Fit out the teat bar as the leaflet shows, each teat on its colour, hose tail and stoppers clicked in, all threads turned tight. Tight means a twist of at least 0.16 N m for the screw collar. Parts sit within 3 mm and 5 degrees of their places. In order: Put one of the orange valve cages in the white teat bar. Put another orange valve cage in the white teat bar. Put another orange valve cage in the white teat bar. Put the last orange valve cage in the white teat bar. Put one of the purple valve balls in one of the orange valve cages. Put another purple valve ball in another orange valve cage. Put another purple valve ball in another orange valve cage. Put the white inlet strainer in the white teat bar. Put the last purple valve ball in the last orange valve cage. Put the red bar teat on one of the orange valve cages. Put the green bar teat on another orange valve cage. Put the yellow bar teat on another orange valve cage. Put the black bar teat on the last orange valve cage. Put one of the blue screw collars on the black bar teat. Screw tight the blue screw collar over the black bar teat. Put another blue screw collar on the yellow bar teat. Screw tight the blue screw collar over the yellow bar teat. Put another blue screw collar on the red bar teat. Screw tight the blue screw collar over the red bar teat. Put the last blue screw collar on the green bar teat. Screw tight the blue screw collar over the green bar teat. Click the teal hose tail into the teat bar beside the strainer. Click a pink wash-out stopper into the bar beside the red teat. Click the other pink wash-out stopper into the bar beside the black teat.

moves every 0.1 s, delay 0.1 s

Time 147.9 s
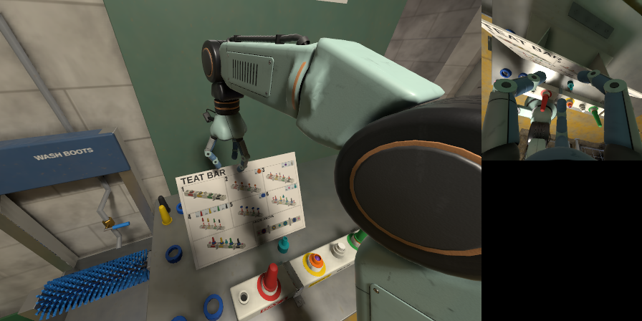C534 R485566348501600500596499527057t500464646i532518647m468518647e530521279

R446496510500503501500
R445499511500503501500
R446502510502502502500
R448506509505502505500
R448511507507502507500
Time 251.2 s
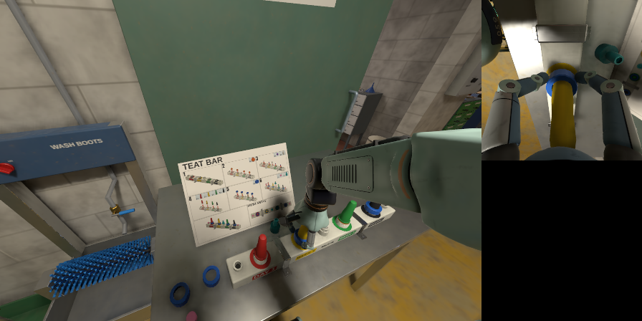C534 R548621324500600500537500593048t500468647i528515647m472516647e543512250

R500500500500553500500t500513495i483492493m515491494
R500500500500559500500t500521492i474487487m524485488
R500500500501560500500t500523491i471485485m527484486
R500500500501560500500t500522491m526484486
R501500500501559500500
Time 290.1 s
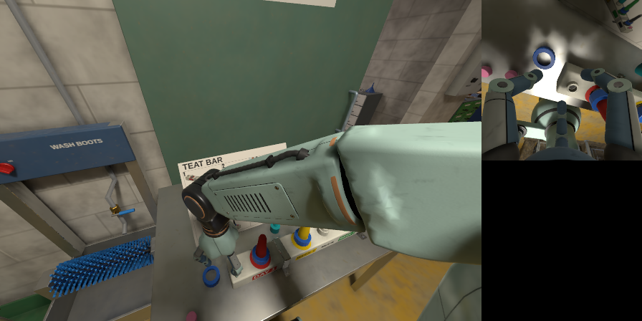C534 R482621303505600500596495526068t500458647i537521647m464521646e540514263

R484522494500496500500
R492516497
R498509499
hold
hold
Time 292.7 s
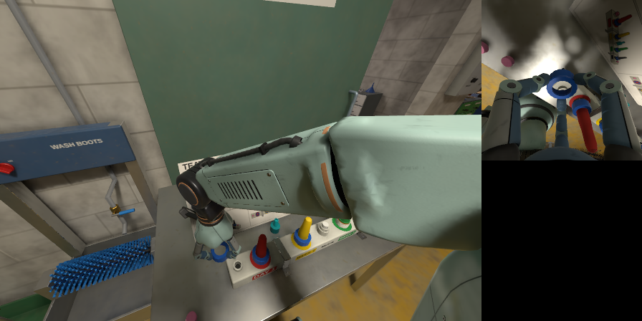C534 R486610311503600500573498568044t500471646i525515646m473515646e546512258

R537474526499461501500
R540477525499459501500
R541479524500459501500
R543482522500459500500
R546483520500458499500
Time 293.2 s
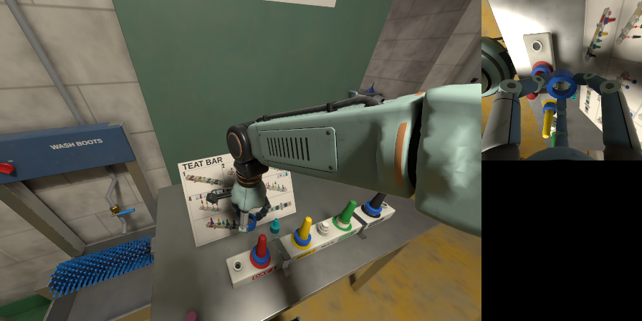C534 R507597325499600500508500600044t500471646i525515646m473515646e548511250

R546486518500459499500
R547488517500458499500
R549490516500458499500
R550491514501457499500
R550493512501457498500
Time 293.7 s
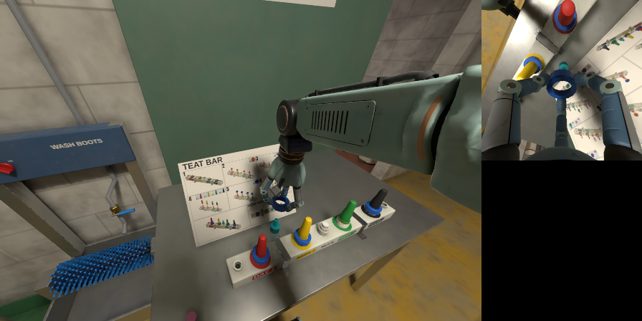C534 R536589335498600500430499572044t500471646i525515646m473515646e544511249

R551494511500457498500
R552495510500457499500
R551496508500457500500
R551497506500457500500
R552498504501457501500
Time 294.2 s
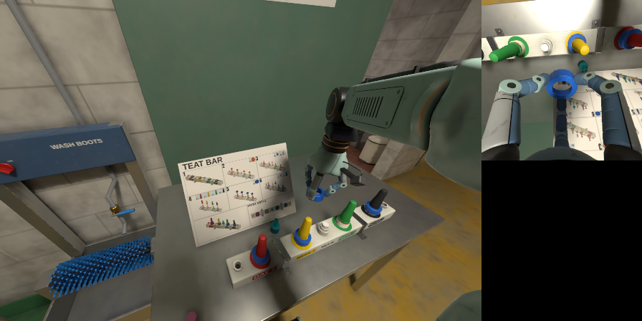C534 R560586339498600500400498507044t500471646i525515646m473515646e542512256

R553501502500457502500
R552504501500458502500
R544509501500465501500
R534513500499473499500
R520514500499483499500
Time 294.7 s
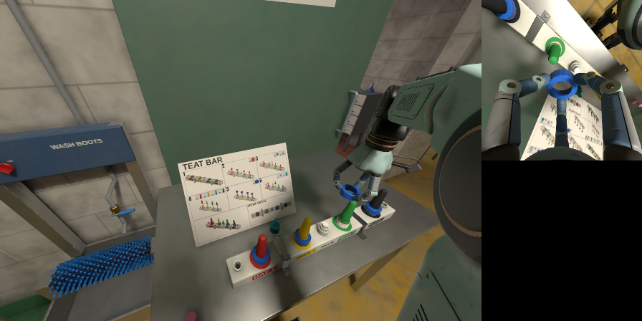C534 R586588340494600498420494440044t500471646i525515646m473515646e547514267

R508513500500492499500
R503508500
hold
R500500500
hold
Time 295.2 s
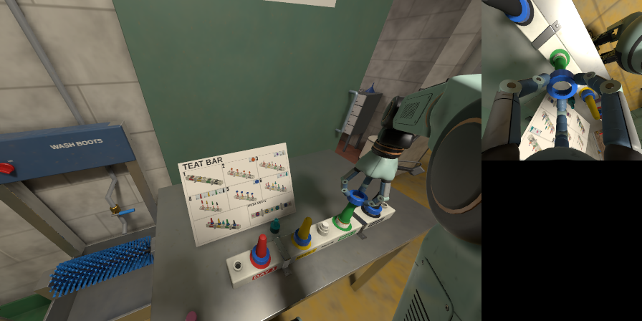C534 R590592340496600497427495431044t500471646i525515646m473515646e548515268

R500501500
R500509501
R500520501
R500530501
R500537501
R500538500
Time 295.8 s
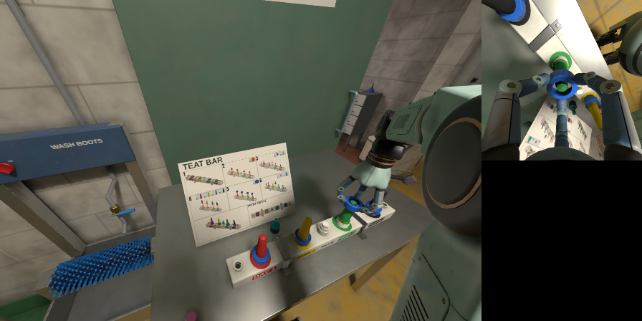C534 R590604340496600497427495432044t500471646i525515646m473515646e550516271

R500534500
R500526500i474486487m528486486
R500520500
R500514499
R500509500
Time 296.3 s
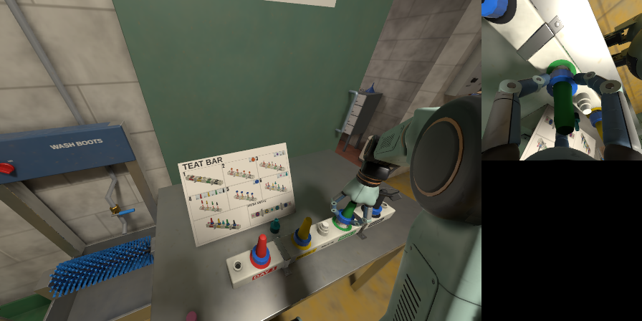C534 R590618340496600497427495432044t500471646i525515646m473516646e552517275

R500505500
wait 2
R500501500t500510496i485492495m514493495
R500500500t500499500i499500500m501500500
R499500500501500497500t500498500i502501500m498501500
R499500500503500495500t500496500i503502500m497502500
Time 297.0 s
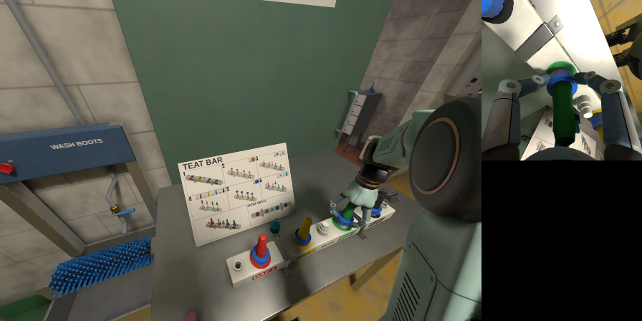C534 R590619340497600498427496432048t500469646i528516647m472517646e551517275

R499500499t500493500i505503499m495503500
Ri505503499m494503500
Ri503502500m498501501
hold
R500500500500502500500t500504500i496498500m503498500
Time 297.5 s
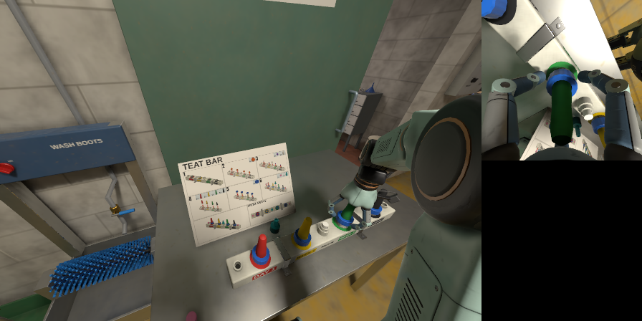C534 R590619340500600500427500431060t500462646i533519646m467519646e550516274

R500500500500513500500i496498500m504498500
R500500500500527500500t500504500i496498500m504498500
R500500500500543500500t500504500i496498500m504498500
R500500500500553500500t500504500i496498500m504498500
R500501500500559500500t500504500i496498500m504497500
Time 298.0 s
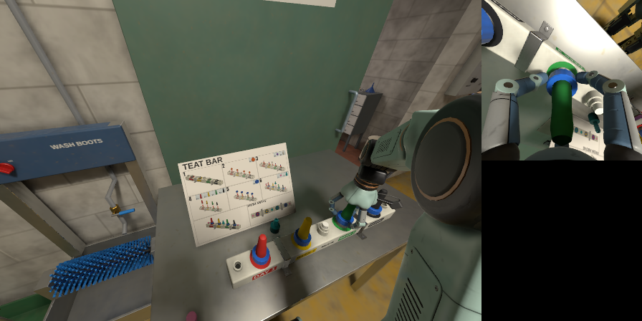C534 R590619340500600500404500473049t500468646i528516647m472517646e550516274

R500501500500560500500t500503499i496498499m504497499
R500500500500559500500t500511496i485492494m514491494
R500500500500560500500t500519492i476486488m523486488
R500500500500560500500t500521491i473485486m526484486
R500500501500560500500
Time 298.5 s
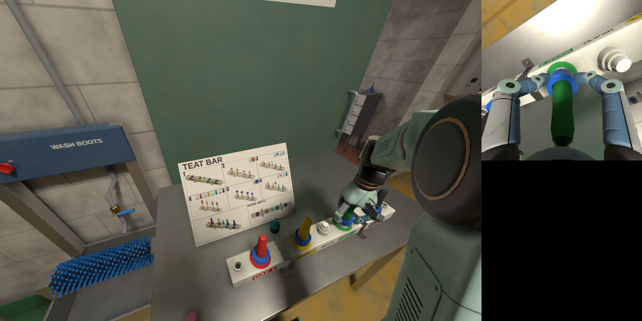C534 R590619340500600500443500582044t500470646i527514646m474516646e550516274

R500500501500559500500m524484488
R500500500501560500500
R500500500501560499500i473487487
R500500501500560500500
R501500501500560500500
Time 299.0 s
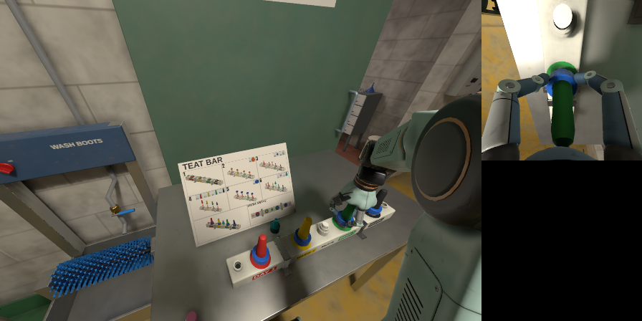C534 R590619340500600500537500593044t500470646i526514646m474516646e550516274

R501500500500560500500
R501500500501559500500
R501500500501560500500i474487487m524483487
R501500500500560499500
R501500500500559500500
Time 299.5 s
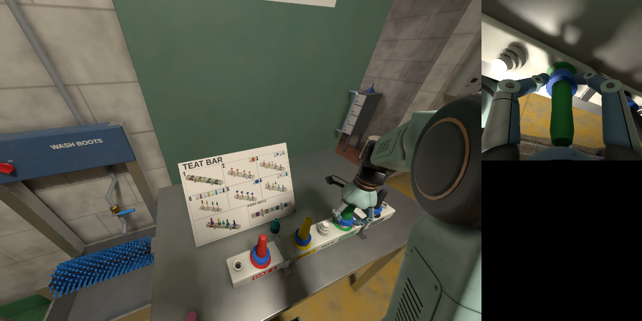C534 R590620340500600500600500508044t500470646i526514646m474515646e550516274

R501500500500560500500
R500500500500559500500
R500500500500561499500
R500500500500559499500
R500500500500559500500
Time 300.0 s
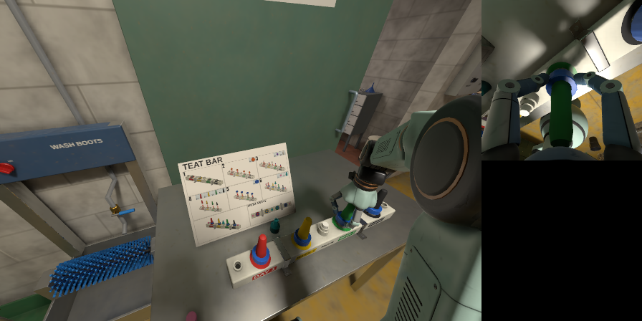C534 R590620340500600500541500409044t500470646i526515646m474515646e550516274

R500500500501558500500
R500500500500549499500
R500499500500537500500
R500499500500521500500
hold
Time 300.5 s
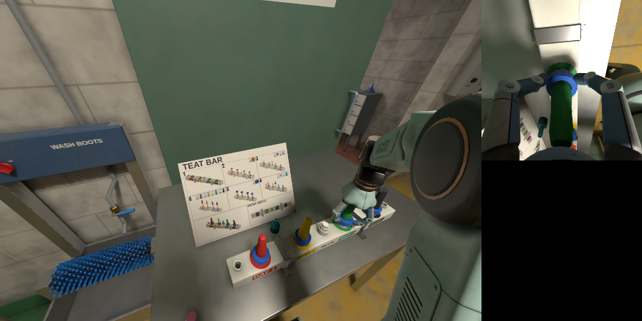C534 R590620340500600500464500407044t500470646i526515646m474515646e550516274

hold
hold
hold
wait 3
R500499500500498500500t500511497i487493495m513491495
R500499500500496500500t500501500i499500500m501500500
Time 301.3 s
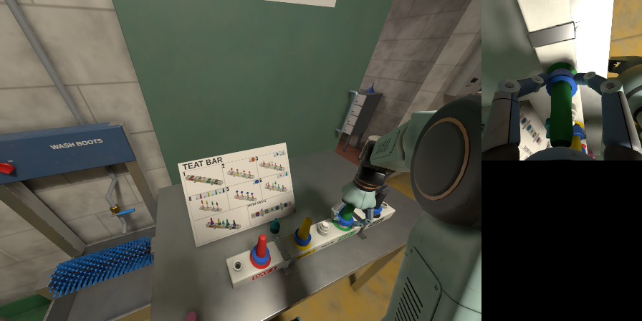C534 R590620340500600500465500406045t500470646i526515646m473515646e550516274

R500499500500493500500t500498500i502501500m499501500
R500499500500487500500t500496500i503501500m497502500
R500499500500472500500i503501500
R500500500500457500500
R500500500500447500500t500499500i502501500m499501500
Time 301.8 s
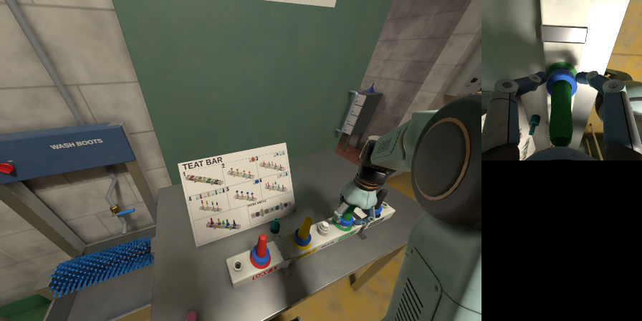C534 R590619340500600500506500400053t500465646i529517646m470517646e550516274

R500500500499443500500t500498500i502501500m499501500
R500500500499440500500i502501500m498501500
R500501500500440500500
R500500500500441500500
R500500500500440500500
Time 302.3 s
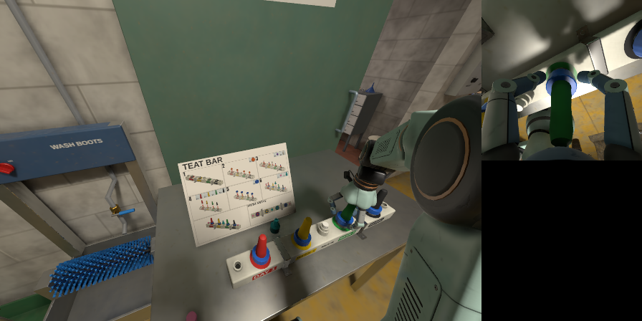C534 R590619340500600500592500460057t500463646i532518646m468518646e550516274

R500500500500441500500
R500500500500440500500
R500500500499441500500
R500500500499441500500
R500500500500440500500
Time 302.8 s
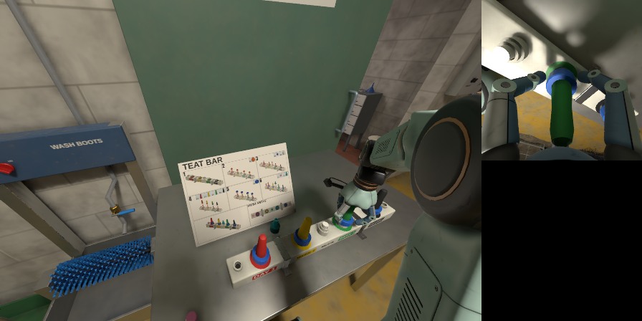C534 R590619340500600500569500572058t500463646i532518646m468518646e550516274

R500500500500442500500
R500500500499440500500
R500500500499440500500
R500500500500441500500
R500500500500440500500
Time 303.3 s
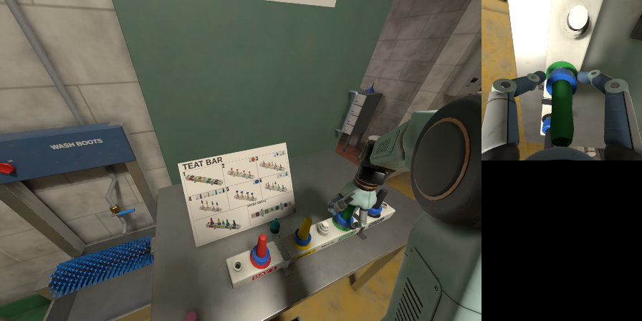C534 R590619340500600500475500597058t500463646i532518646m468518646e550516274

R500500500499441500500
R500500500499440500500
R500500500500441500500
R500500500500440500500
R500500500500440500500
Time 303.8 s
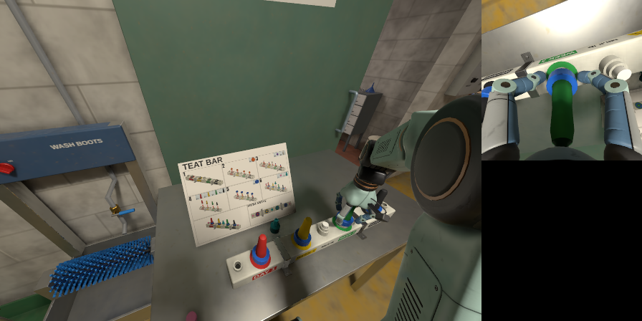C534 R590619340500600500402500521058t500463646i532518646m468518646e550516274

R500500500500441500500
R500500500500441500500
R500500500500443500500
R500500500500462500500
R500500500500483500500
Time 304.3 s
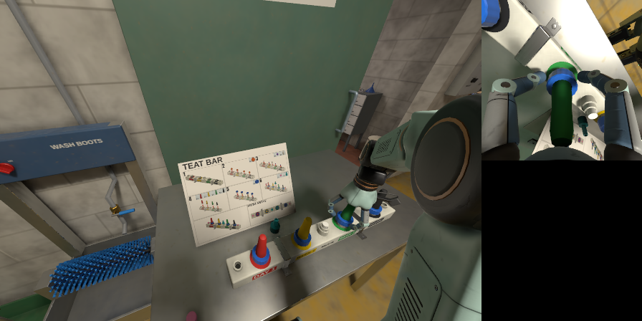C534 R590619340500600500430500429058t500463646i532518646m468518646e550516274

R500500500500495500500
hold
hold
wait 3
R500501500
hold
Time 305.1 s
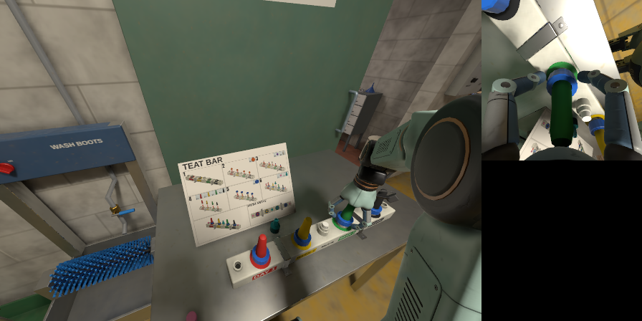C534 R590620340500600500431500428058t500463646i532518646m468518646e550516274

hold
hold
R500500500500503500500t500504500i496498500m504498500
R500500500500507500500
R500500500500518500500t500504500i496498500m504498500
R500500500500531500500t500504500i496498500m504498500
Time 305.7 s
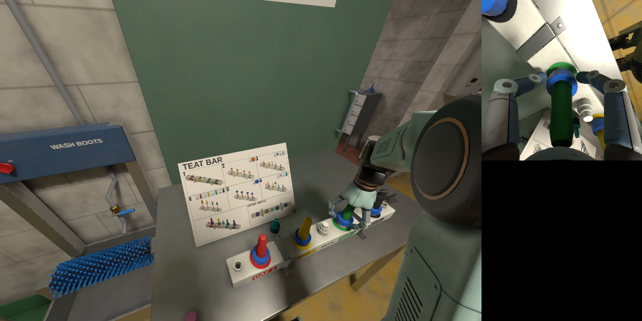C534 R590620340500600500425500434051t500467646i529517646m471517646e550516274

R500500500500544500500t500504500i499499500m504498500
R500500500500554500500t500499500m500499500
R500500500500559500500t500507497i489494496m510493496
R500500500500559500500t500516494i478488491m520487491
R500500500500559500500t500522491i472485486m526484486
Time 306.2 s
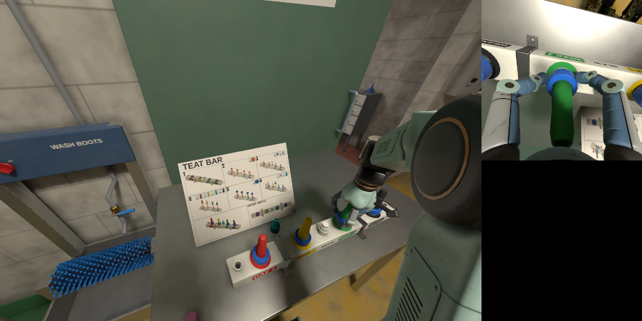C534 R590620340500600500402500519046t500469646i527515646m474516646e550516274

R500500500500560500500t500521492
R500500500500560500500m525485487
R500499500500560500500i474485487
R501499500500559500500
R501499500501559500500
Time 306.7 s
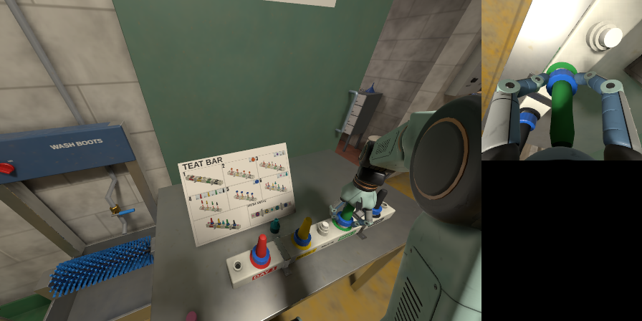C534 R590620340500600499474500597044t500470646i526515646m474515646e551516274

R500499500501559500500
R500499500500561500500
R500500500500560500500
R500499500501560499500m524484488
R500499500501559499500
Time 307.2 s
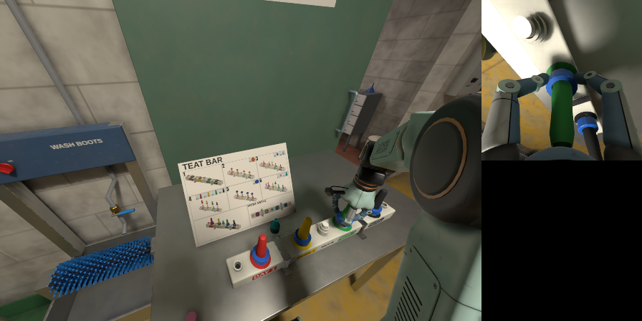C534 R590620340500600500582500558044t500470646i526515646m475515646e550516274

R501500500500560500500
R501499500500560500500
R500499500500559500500
R500500500501559499500
R500500500501560499500
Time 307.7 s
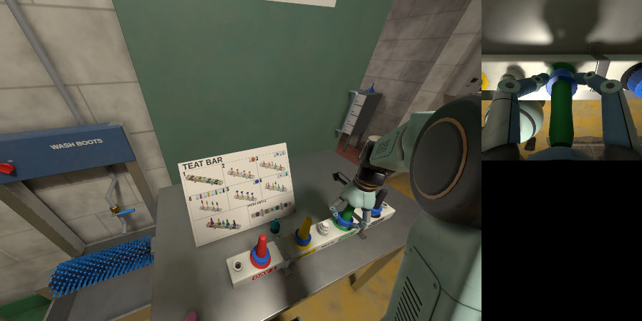C534 R590620340500600500588500453044t500470646i526515646m474515646e550516274

R500499500500560500500
R501499500500559500500
R500500500500560500500
R500499500500559500500
R500499500500550500500
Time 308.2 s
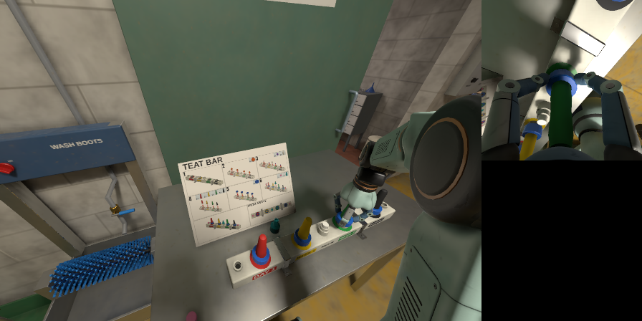C534 R590620340500600500508500400044t500470646i526515646m474515646e551516274

R500499500500536499500
R500499500500519499500
R500499500500507500500
hold
hold
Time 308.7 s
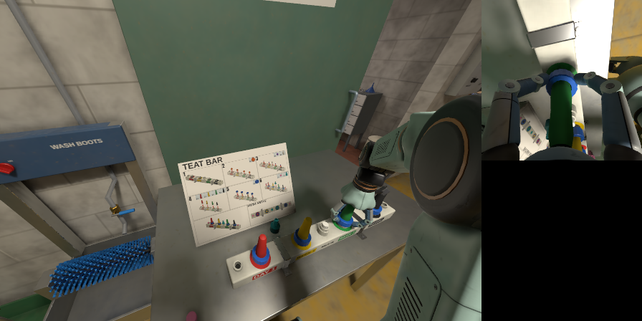C534 R590621340500600500463500407044t500470646i526515646m474515646e550516274

hold
Ri476484487m525485487
hold
R500498500
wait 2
R500498500500498500500t500511497i487492495m514492495
R500498500500496500500t500499500i499500500m501500500
R500499501500492500500t500498500i502501500m498501500
R500499501500487500500t500496500i503502500m497502500
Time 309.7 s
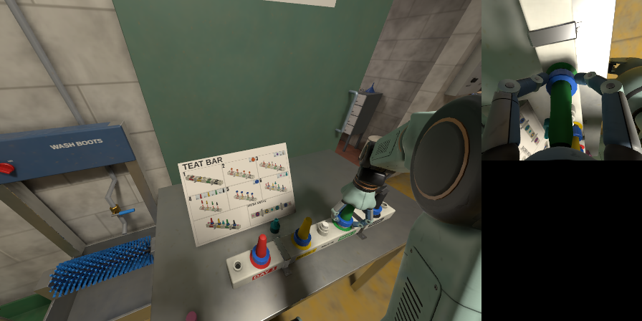C534 R590620340500600500470500405048t500468646i527517647m472516647e550516274

R500499500500472500500t500496500i503501500m497502500
R500500499499457500500t500498500
R500501499499447500500t500499500i503501500m498501500
R500500500500443500500t500499500m499501500
R500500500500441500500m499501500
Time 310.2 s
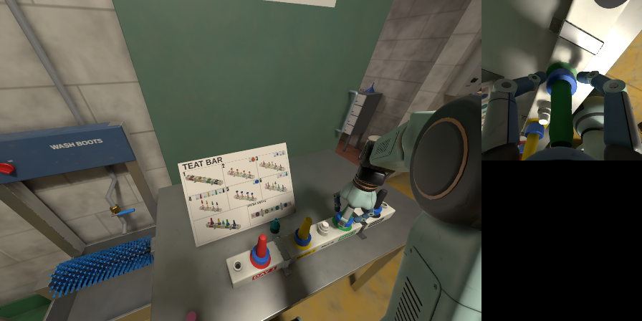C534 R590620340500600500547500412056t500464646i531518647m469518647e550516274

R500500500500441500500t500499500
R500500500500440500500
R501500500500441500500
R501500500499440500500
R500500500499441500500
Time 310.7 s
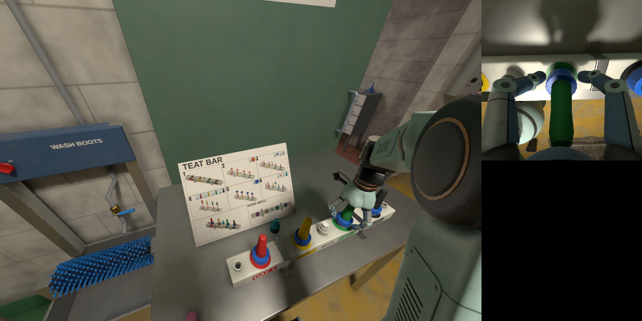C534 R590620340500600500599500515057t500463646i532519647m468518647e550516274

R500500500500441500500
R500500500500442500500
R500500500499440500500
R500500500499440500500
R500500500500440500500
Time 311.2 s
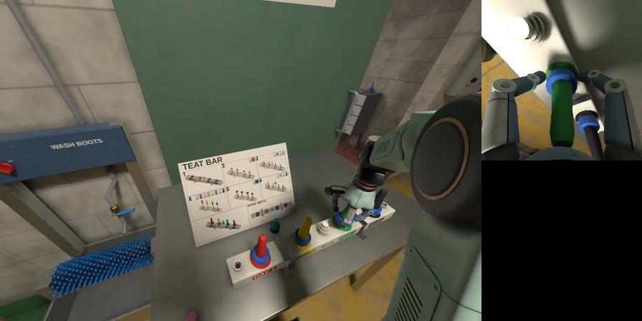C534 R590620340500600500542500591057t500463646i532519647m468518647e550516274

R500500500500440500500
R500500500499441500500
R500500500499442500500
R500500500499441500500
R500500500500440500500
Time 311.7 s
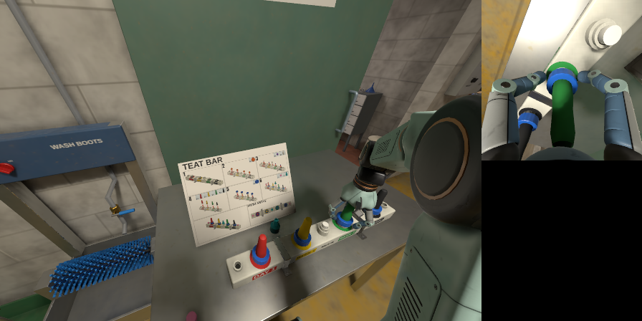C534 R590620340500600500437500578057t500463646i532519647m468518647e550516274

R500500500500440500500
R500500500500440500500
R500500500499440500500
R500500500499442500500
R500500500500440500500
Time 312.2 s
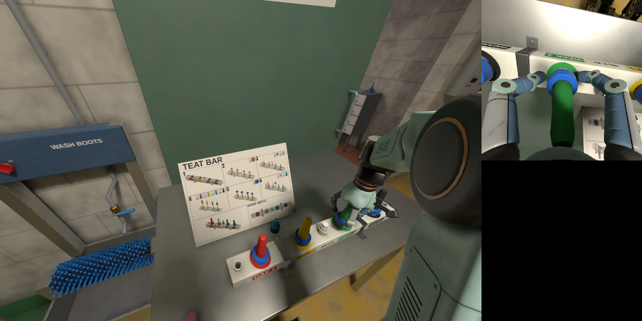C534 R590620340500600500403500478057t500463646i532519647m468518647e551516274

R500500500500444500500
R500500500500462500500
R500500500500483500500
R500500500500494500500
hold
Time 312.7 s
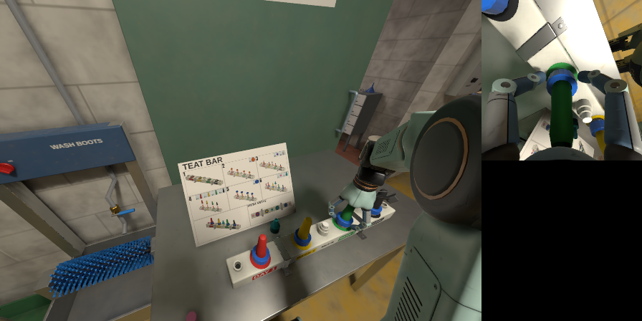C534 R590620340500600500432500427057t500463646i532519647m468518647e550516274

hold
hold
hold
R500501500
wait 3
R500500500500503500500t500504501i496497500m505498500
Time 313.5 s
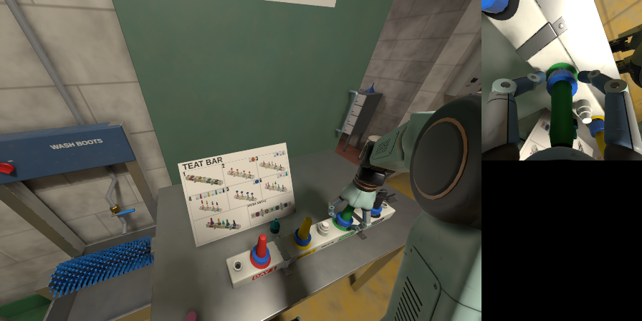C534 R590620340500600500431500427057t500463646i532519647m468518647e551516274

R500500500500508500500
R500500500500518500500t500505500i495497500m505497500
R500500500500530500500t500506500i495498500m505497500
R500500500500544500500t500506500i498499500m500499500
R500500500500555500500t500505498i493497497m507495497
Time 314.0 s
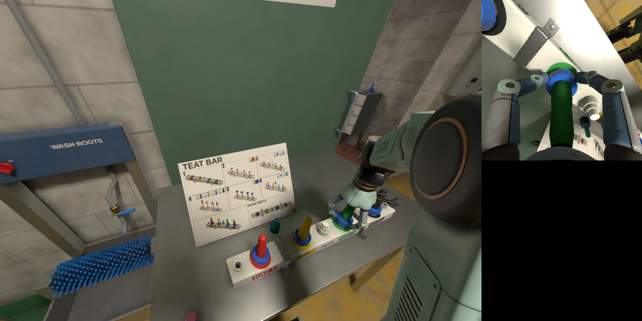C534 R590620340500600500411500455048t500469647i528516647m473517647e551516274

R500501500501559500500t500513495i483491493m517489493
R500501500501559500500t500520491i474485487m526484487
R500500500500560500500t500522491i472485486m527483486
R500499500500560500500t500521491i473485486
R500499501500560500500
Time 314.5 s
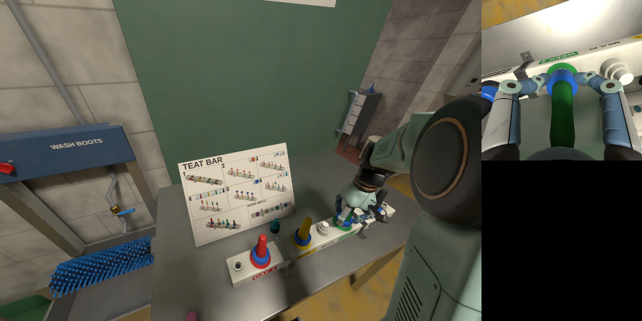C534 R590621340500600500427500568044t500471646i526515646m474516646e550516274

R500499501500559500500
R500499500500559500500i473486486
R500499500500559500500
R500499501500559500500
R500499501500560500500
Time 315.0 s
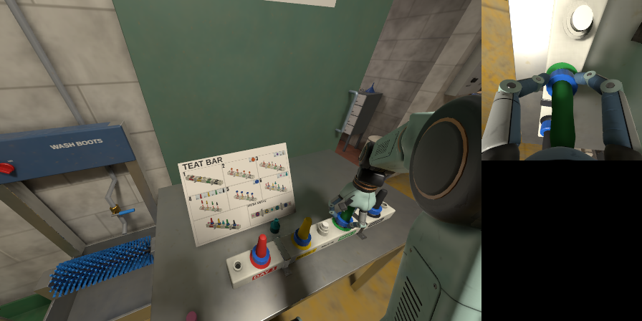C534 R590621340500600500517500599044t500470646i527514646m474516646e551517274

R501499500501560500500
R501499500501559500500
R501499500500560500500
R501499500500559500500
R501499500500559500500
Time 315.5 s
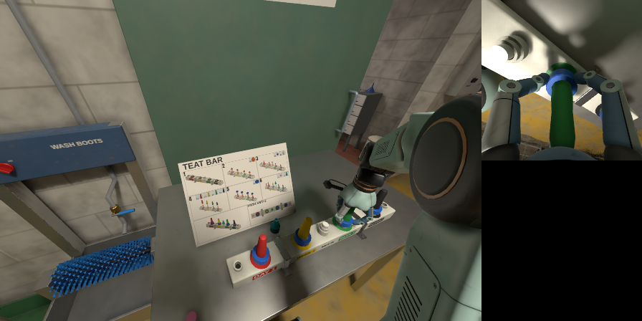C534 R590621340500600500599500516044t500470646i526514646m474516646e551517274

R501499500501559500500
R501499500501560500500
R500499500500560500500i473487487
R500499500500561500500
R501499500500560499500
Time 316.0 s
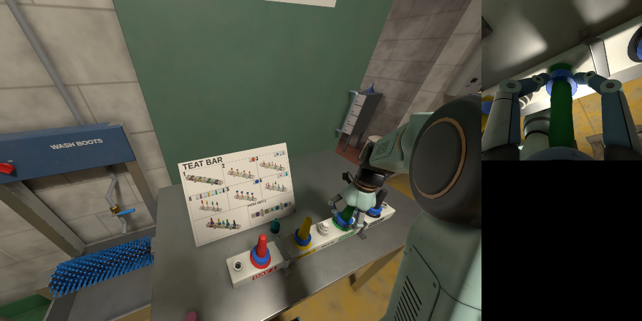C534 R590621340500600500568500427044t500470646i526514646m474515646e551517275

R501499500501560499500
R500499500501557500500
R500499500500548500500
R500499500500537500500
R500499500500520499500
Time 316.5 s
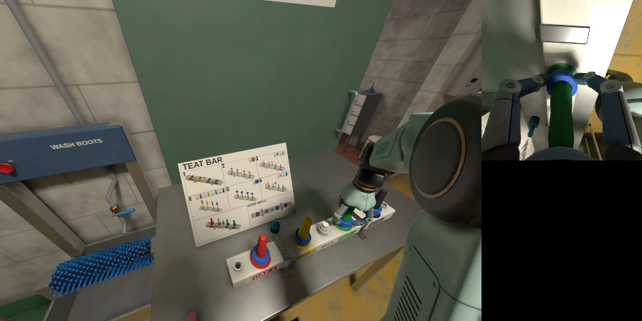C534 R590621340500600500474500403044t500470646i526515646m474516646e551517275

R500499500500506499500
R500499500500501500500
hold
hold
hold
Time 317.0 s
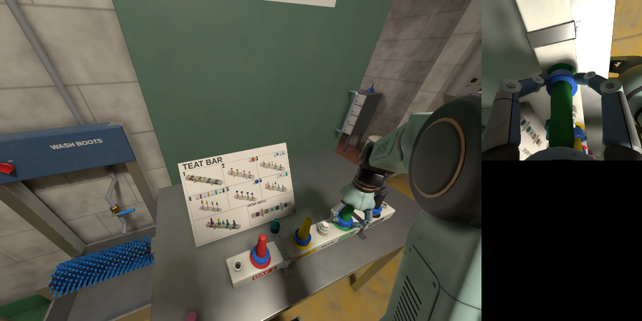C534 R590621340500600500464500407044t500470646i526515646m474516646e551517275

hold
R500498500
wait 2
R500498500500498500500t500511496i486493495m514492495
R500498500500496500500t500499500i499500500m501500500
R500498500500493499500t500498500i502501500m498501500
R500499500500487499500t500496500i503501500m497502500
R500500500500472500500t500495500i505502500m496503500
